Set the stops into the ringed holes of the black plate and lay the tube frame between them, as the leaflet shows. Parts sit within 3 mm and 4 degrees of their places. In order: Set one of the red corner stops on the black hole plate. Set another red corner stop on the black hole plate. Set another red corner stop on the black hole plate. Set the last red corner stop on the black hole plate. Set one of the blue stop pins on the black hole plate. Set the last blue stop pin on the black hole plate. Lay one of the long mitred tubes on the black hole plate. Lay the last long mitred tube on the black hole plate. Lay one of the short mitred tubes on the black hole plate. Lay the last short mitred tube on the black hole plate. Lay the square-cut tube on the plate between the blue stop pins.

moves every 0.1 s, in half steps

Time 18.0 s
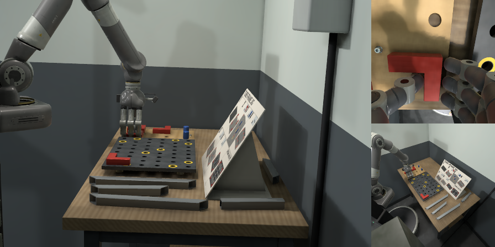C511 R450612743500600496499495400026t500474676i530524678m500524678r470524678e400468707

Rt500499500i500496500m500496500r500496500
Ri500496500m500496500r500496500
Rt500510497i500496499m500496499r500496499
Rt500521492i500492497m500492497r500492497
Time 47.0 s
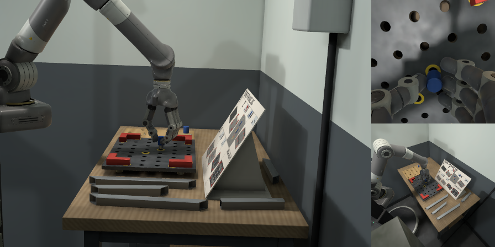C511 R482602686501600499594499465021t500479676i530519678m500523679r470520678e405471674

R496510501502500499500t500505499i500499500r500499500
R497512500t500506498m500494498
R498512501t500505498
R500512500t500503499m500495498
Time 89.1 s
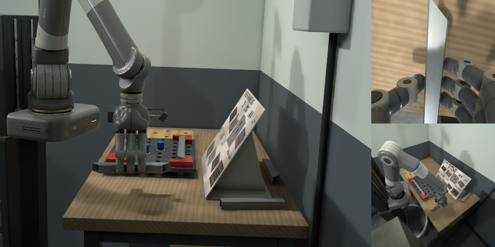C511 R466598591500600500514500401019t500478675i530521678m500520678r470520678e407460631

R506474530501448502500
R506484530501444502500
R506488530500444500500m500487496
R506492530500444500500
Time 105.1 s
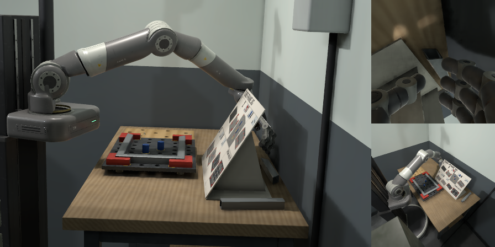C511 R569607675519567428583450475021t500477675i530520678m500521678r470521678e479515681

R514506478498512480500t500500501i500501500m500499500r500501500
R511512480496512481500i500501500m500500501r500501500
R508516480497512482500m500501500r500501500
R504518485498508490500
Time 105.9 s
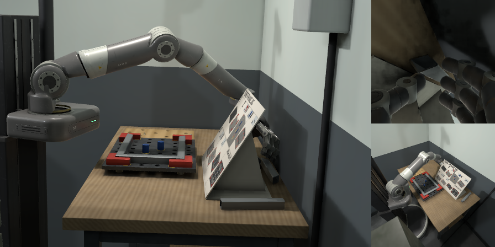C511 R571613669521562425572438469021t500476676i530521678m500521678r470521678e481520681

hold
hold
Rt500506499i500497500m500497500r500496500
Ri500496500m500496500r500495500
R499498498t500506499i500496500
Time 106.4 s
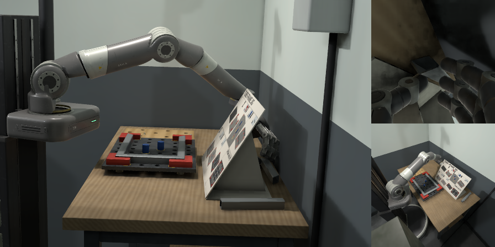C511 R571613669521562425573438469015t500481676i530518678m500519678r470517678e481520680

Rt500505500i500496500m500496500r500495500
Rt500505500i500496500m500496500r500495500
R500502500t500501500i500501500m500496500r500495500
Rt500499500i500501500m500496500r500495500
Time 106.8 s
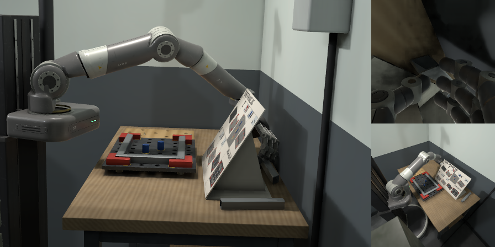C511 R571613669521562425573438469007t500484676i530517678m500514678r470512678e481520680

Rm500496500r500495500
Rm500496500r500495500
Rm500496500
Rm500496500
Rt500504498i500498499m500500499r500499499
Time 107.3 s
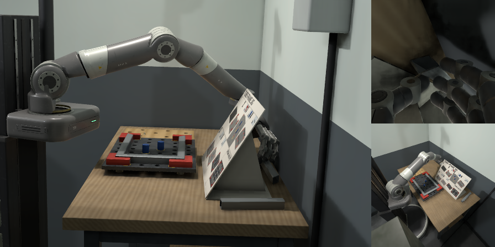C511 R571613669521562425573438469003t500483675i530517678m500509677r470506678e481520680

Rt500506498i500497499m500499499r500498499
hold
Ri500496499
Rt500504499m500498500
Rt500505498i500495498r500498499
Ri500494498m500497499
R499500498t500506498r500498499
Rt500506498i500493498m500497499r500498500
Rt500506498m500497499
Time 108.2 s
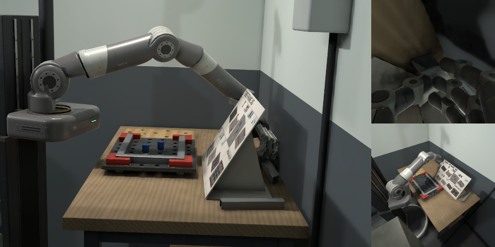C511 R571613669521562425572438469000t500487674i530517678m500508677r470503676e481520680

R500500500t500504499m500498499
R498500511t500506497i500494498m500497499
R496500525500498500500t500505498
R495502538t500507497r500499499
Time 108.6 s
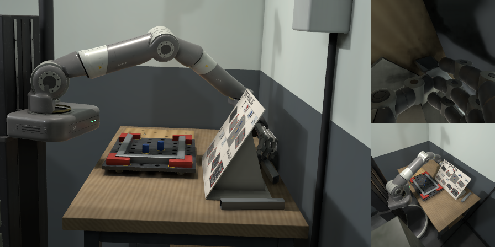C511 R570613672522562425573438470000t500489674i530515677m500508677r470502677e481520682

R495502545500496500500t500508497i500493498m500496498r500498499
R496500547500494500500t500504499i500498500m500497499r500500499
R495498542t500501500i500501501m500498500r500502501
R497498534500498500500m500497500
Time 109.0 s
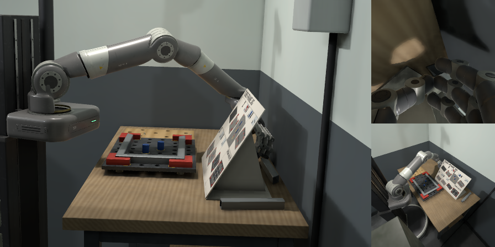C511 R570613682524562425573438472000t500489674i530512677m500509678r470502676e480521687

R498500521500498500500t500503499i500501500m500496499
R498500511i500499500r500499500
Rt500505498m500495498
Ri500498500
Rt500504499i500499500r500501500
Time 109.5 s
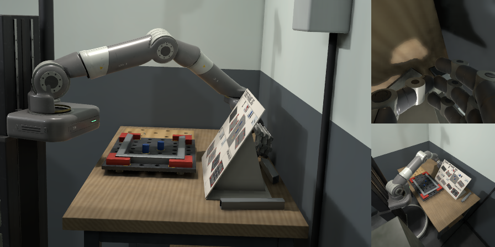C511 R569613684524562426574438472000t500490674i530511677m500509678r470502676e480522689

R499498498501498502500t500499501i500502501m500498500r500503501
R497488492500492510500
R495480486499486520500
R494480487497484524500t500501500i500501500m500497499
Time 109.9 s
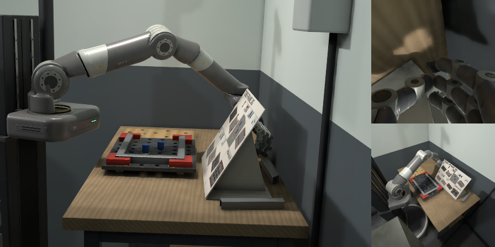C511 R569610682523564427581446479000t500488675i530513678m500509679r470504677e479518687

R497490492i500499500
R498498497i500499500
R499502498500500500500
hold
Rm500497499
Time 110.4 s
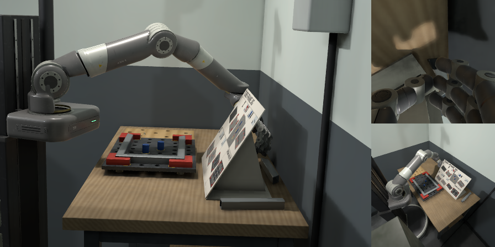C511 R568609682523565427584449481000t500488676i530512678m500509679r470505677e479517686

R495496496499496506500
R489488491496490515500
R482486485495486521500
R481490484493486522500t500502499
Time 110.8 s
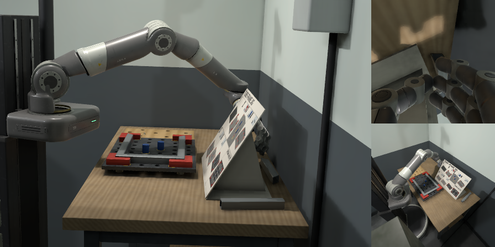C511 R566608680522565427589457488000t500488676i530512678m500509679r470505677e478514685

R481496484494490516500
R482498485
R482498485
R484500484
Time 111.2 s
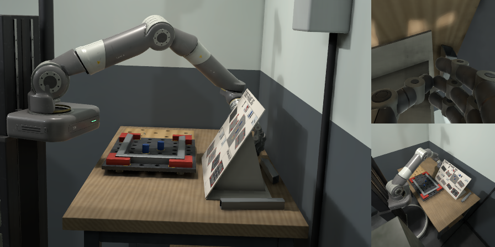C511 R562607677521565426593463493000t500489675i530512678m500509679r470505677e477510683

R484500484
R482500485
R482498485
R484498484
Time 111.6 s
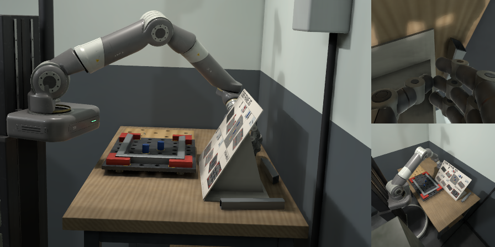C511 R558607673521565426593463493000t500489675i530512678m500509679r470505678e475506680

R484500484
R484500484
R488500489
hold
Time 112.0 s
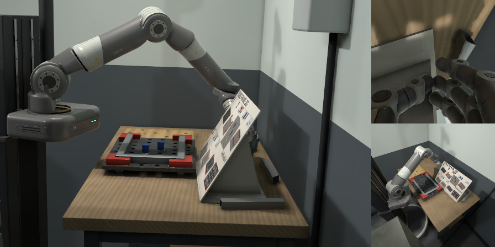C511 R555607670521565426593463493000t500489675i530512678m500509679r470505678e474503678

hold
hold
R512498511t500499500i500501500m500499499r500502500
R525496519500498497500t500493501i500507501m500507500r500510501
